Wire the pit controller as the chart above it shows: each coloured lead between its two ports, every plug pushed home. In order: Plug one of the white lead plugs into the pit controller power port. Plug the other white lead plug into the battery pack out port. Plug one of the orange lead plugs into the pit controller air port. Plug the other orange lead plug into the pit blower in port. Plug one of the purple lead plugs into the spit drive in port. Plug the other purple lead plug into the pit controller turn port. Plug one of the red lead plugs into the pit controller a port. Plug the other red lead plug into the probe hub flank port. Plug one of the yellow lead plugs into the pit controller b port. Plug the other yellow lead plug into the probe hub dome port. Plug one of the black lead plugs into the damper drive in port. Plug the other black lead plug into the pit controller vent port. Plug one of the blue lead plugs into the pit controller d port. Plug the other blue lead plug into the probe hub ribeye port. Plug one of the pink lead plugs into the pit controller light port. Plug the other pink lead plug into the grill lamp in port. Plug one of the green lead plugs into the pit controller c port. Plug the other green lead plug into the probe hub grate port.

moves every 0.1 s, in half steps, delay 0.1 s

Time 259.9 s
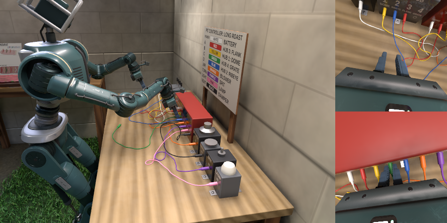C524 R517637540541591508518500402010e458591470 L465617602540591508519500402026e382597629

R501500501499500501516
hold
R501500501
hold
R499496499
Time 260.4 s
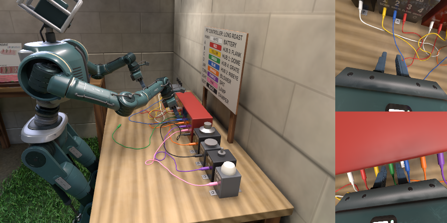C524 R517637540540591507518500402026e458591471 L465617602540591508519500402026e382597629

R489486498e505494489
R476472494500498500500
R453460491500488500500
R434460485500478500500
R419476484500468500500
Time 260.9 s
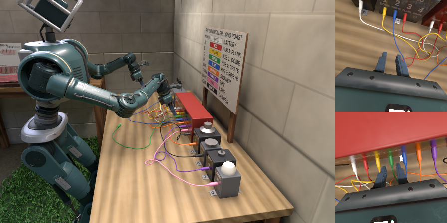C524 R510631539540591510524500403026e459591466 L465617602540591508519500402026e382596629

R410492481500462500500
R407502481499458501500e495520441
R407504481499456501500e496514444
R409504483499454501500
R409504483499454501500
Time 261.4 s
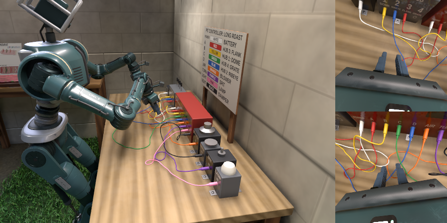C524 R486629534534591523557500418026e458596450 L465617602540591508519500402026e382596629

R412502483500454500500
R412502483500452500500
R410504484499452501500
R409504486500454503500
R408504484500456503500
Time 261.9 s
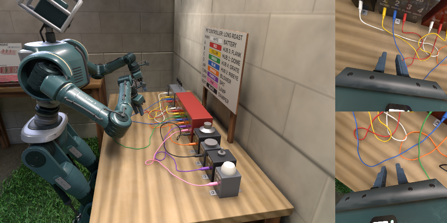C524 R462629530521591535586500449026e455599439 L465617602540591508519500402026e382596629

R406506483500460500500
R409518486500468500500e491510486
R419528487500476500500
R443528490499486501500
R466522495
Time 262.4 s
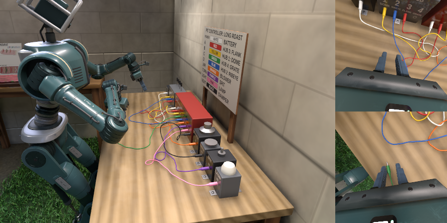C524 R439634526510591540597499477026e453602434 L465617602540591508519500402026e382597629

R484512499
hold
R500502500
hold
hold
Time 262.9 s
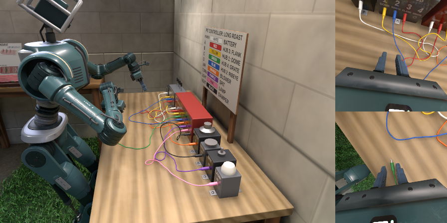C524 R436636526509591539598500478026e451604434 L465617602540591508519500402026e382597629

hold
R500510500
R500520500501502499500
R501528499
R501532499500502500500
R501532499
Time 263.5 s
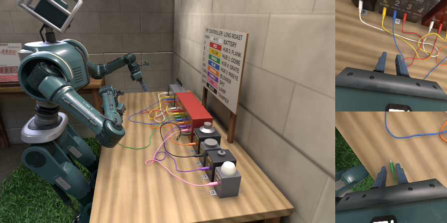C524 R436641526510591540597499477026e450605433 L465617602540591508519500402026e382597629

R500530500
R500522500
R500512500
hold
R500502500
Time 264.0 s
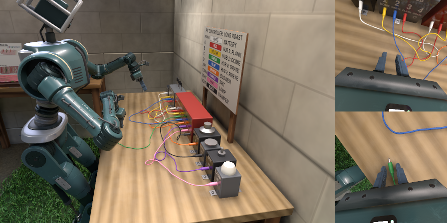C524 R436646526510591540597500476026e447607432 L465617602540591508519500402026e382597629

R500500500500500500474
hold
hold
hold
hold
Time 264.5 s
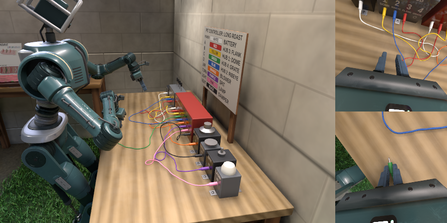C524 R436646526510591540597500476010e447608432 L465617602540591508519500402026e382597629

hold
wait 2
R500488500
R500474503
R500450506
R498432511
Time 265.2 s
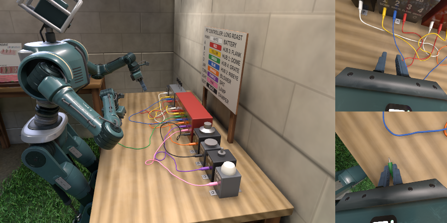C524 R436643526510591540597500476010e448607432 L465617602540591508519500402026e382597629

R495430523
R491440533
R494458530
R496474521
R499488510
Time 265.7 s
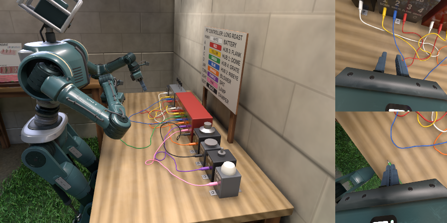C524 R435627533510591539597500476000e454602445 L465617602540591508519500402026e382597629

hold
hold
R491490497500500500526
R480476495
R466458493
R457450493
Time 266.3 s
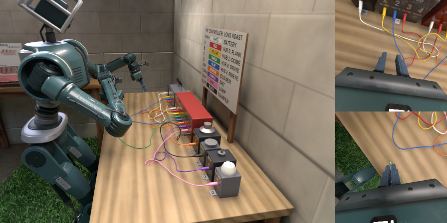C524 R432623533510591540597500476013e455601448 L465617602540591508519500402026e382597629

R463456493e515474534
R474470495e522464521
R489486498e514474508
Re506490503
hold
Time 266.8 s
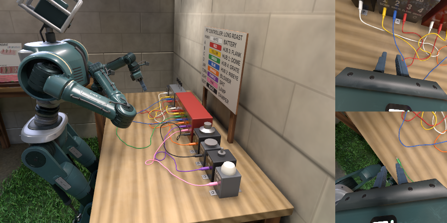C524 R425614531510591540597499476026e458595453 L465617602540591508519500402026e382596629

hold
hold
hold
R504516501
R511534502500496500500
R520550502500480500500
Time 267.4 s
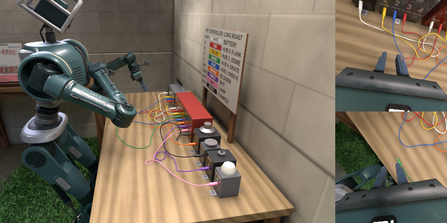C524 R425616532510591540597500476026e458596453 L465617602540591508519500402026e382597629

R524560504500462500500
R527564503500456500500
R524562504500460500500
R519550504501476501500
R514536502
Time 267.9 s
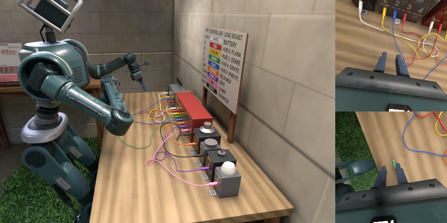C524 R431631532498592540600500506026e456598441 L465617602540591508519500402026e382597629

R507518501
hold
hold
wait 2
R500510500
R500520500499500499500
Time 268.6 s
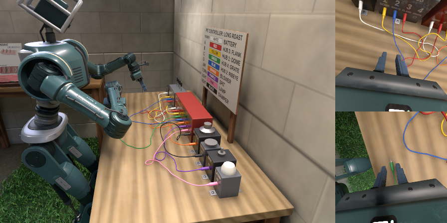C524 R433636533496591541600500509026e455599439 L465617602540591508519500402026e382597629

R499528501499502499500
R500532503
R501532501
R500530500
R500520500
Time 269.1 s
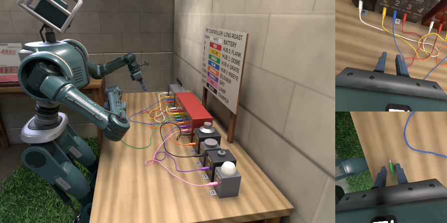C524 R433643533497592540600500509026e453602439 L465617602540591508519500402026e382597629

R500512500
R500506500
hold
hold
R500500500500500500474
hold
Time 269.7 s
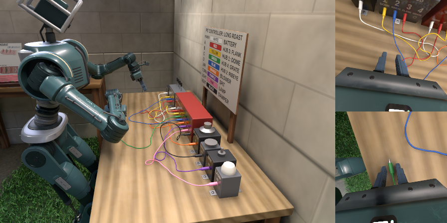C524 R433647533497592540600500509026e452603438 L465617602540591508519500402026e382597629

hold
hold
hold
hold
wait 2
R500488500
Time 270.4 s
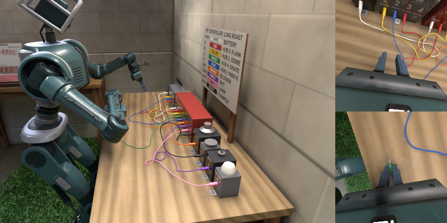C524 R433647533497592540600500509010e452603438 L465617602540591508519500402026e382597629

R500472500
R499450504
R498434511
R495430523
R494440533
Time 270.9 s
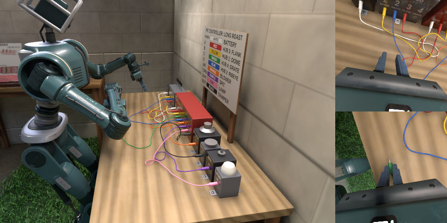C524 R433637534497591540600500509010e455600441 L465617602540591508519500402026e382597629

R494458530
R496474521
R498488511
hold
R500500500
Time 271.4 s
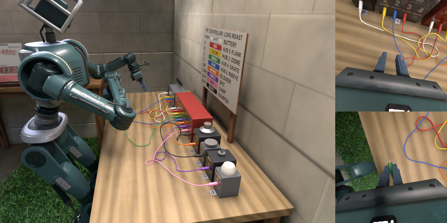C524 R432626540497592540600500509010e458596450 L465617602540591508519500402026e382597629

hold
hold
hold
hold
R501500499
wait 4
B500501500
B500505500
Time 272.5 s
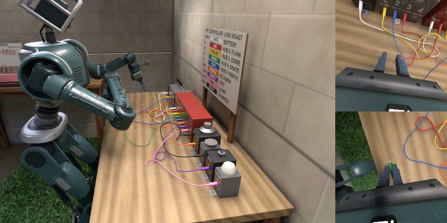C524 R432626540497592540600500509010e458596450 L465617602540591508519500402026e382597629

B500511500
B500518500
B500524500
B500529500
B500532500
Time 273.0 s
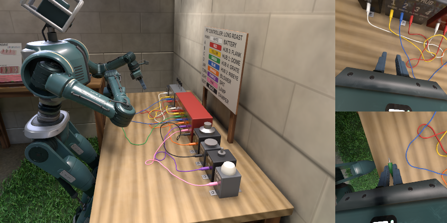C524 R430626550497591540600500509010e456596460 L463617612540591508519500402026e380597640

B500534501
B500535501
B500535500
B500533500
B500531500
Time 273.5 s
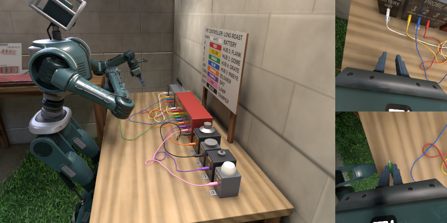C524 R427626567497592540600500509010e453596475 L460617629540591508519500402026e377597654

B500527500
B500522500
B500516500
B500510500
B500505500
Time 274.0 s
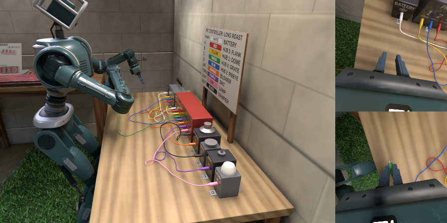C524 R425626579497592540600500509010e451596488 L457617641540591508519500402026e374597667

hold
hold
hold
hold
hold
hold
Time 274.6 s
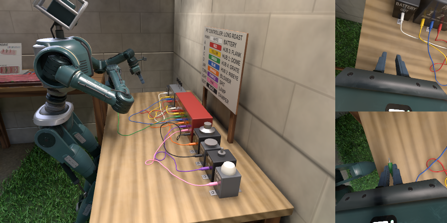C524 R425626580497592540600500509010e451596489 L457617641540591508519500402026e374597669

hold
R516500501
R537502502500502500500
R565504504500514500500
R584504507500528500500
R591502509500540500500
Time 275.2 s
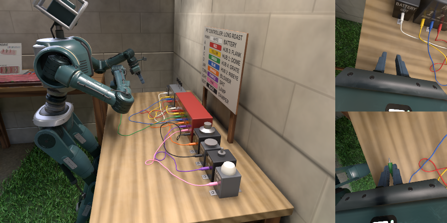C524 R435627580499592540600500502010e451595487 L457617641540591508519500402026e374597669

R588504506500550500500
R584504507501556499500
R578504508501558499500
R575504508500560500500
R574504509500560500500
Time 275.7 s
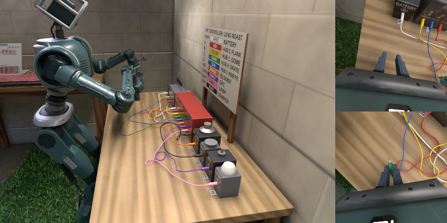C524 R457628582518591536589500455010e451595488 L457617641540591508519500402026e374597669

R572504511500560500500
R575502511500558500500
R575502511499558499500
R578504510500556497500e503484547
R582504512501554499500
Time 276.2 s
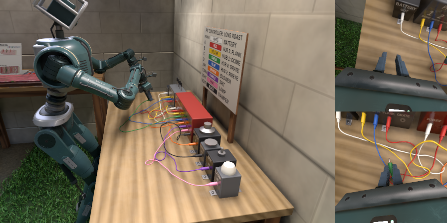C524 R477629584534592521552500415010e451595498 L457617641540591508519500402026e374597669

R585508512501550499500
R578522513500538500500
R571536512500526500500
R554536510501514499500
R534524507
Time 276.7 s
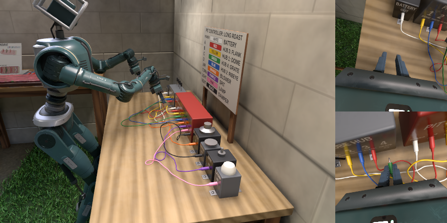C524 R498635587539592507518500402010e450591512 L457617641540591508519500402026e374597669

R516512504
hold
hold
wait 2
R504500504
R509500508
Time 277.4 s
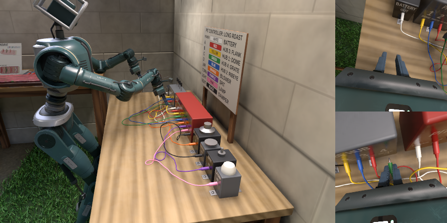C524 R501637587540591508518500402010e449591515 L457617641540591508519500402026e374597669

R509500508
R509500503
R511500502
R516500504
R520500505
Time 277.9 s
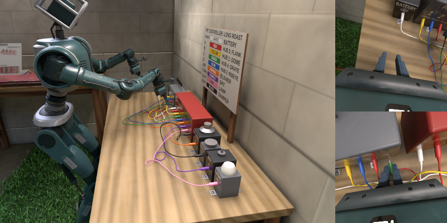C524 R504637589540591508518500402010e449589517 L457617641540591508519500402026e374597669

R523500505
R526500505
R526500505500498497500
hold
R516500504
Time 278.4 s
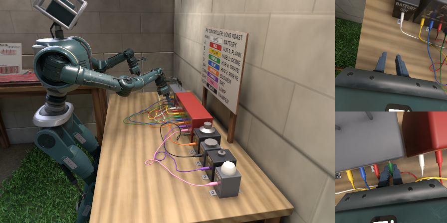C524 R507637589538592507518499402010e448586522 L457617641540591508519500402026e374597669

R504500501
R497500500
R494500500
hold
hold
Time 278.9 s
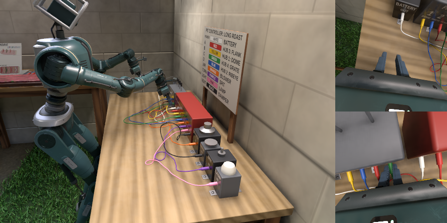C524 R508637589540591507518500402010e448588520 L457617641540591508519500402026e374597669

R499500501
R501500501500500503516
hold
R503500500500500500500
hold
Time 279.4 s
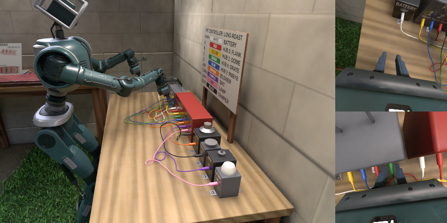C524 R508637590540591507518500402026e448587520 L457617641540591508519500402026e374597669

R499498499
R489484498
R480470489
R473456461e522502441
R470452430
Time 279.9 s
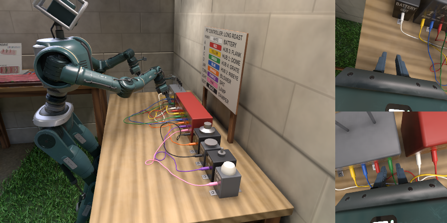C524 R505633588540591508519500402026e449588518 L457617641540591508519500402026e374597669

R472462402
R474478385
R478486378
R479488376e494510379
R478488378e487502383
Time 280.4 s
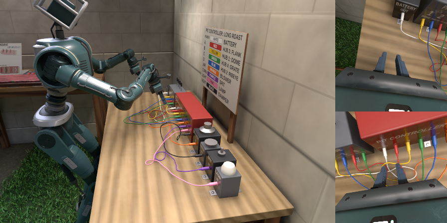C524 R497625560540591508519500402026e453592490 L457617641540591508519500402026e374597669

R478486378e478498383
R478486378
R478486378
R478486378
R478486378
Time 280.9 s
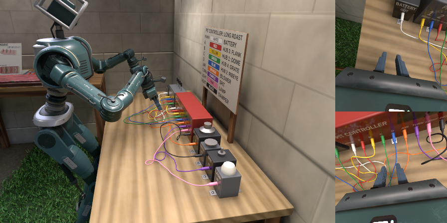C524 R491621528540591508519500402026e446591458 L457617641540591508519500402026e374597669

R479486376
R479486379
R478488386e424446406
R480488399e425438419
R487490427e443454446
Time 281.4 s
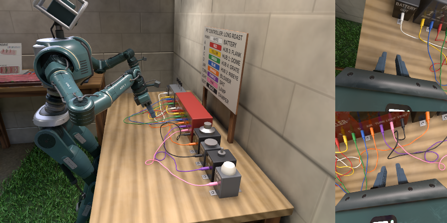C524 R485617496540591508519500402026e427582431 L457617641540591508519500402026e374597669

R493494455
R498498479
hold
hold
hold
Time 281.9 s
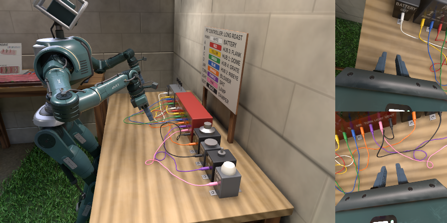C524 R483616488540591508519500402026e418575423 L457617641540591508519500402026e374597669

hold
hold
hold
hold
hold
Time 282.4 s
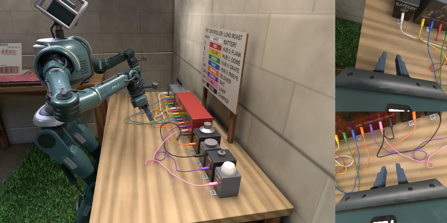C524 R483616488540591508518500402026e419575423 L457617641540591508519500402026e374597669

done
